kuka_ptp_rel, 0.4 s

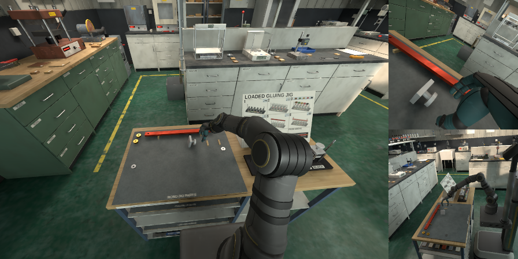R joints 24 25 25 100 22 23 -18, 572 52 85, -3 32 -95, 100 4 -2, 45, tips 13 11 105, 18 68 105, 3 68 106. Torso joints 372. Base. Camera 23 150 632, 74 -8 -67, -10 -99 0

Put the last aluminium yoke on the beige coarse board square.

PTP_REL {A1 12.88, A2 10.96, A3 11.71, A4 -2.46, A5 12.05, A6 2.40, A7 -12.60}
GRIP(45.4)
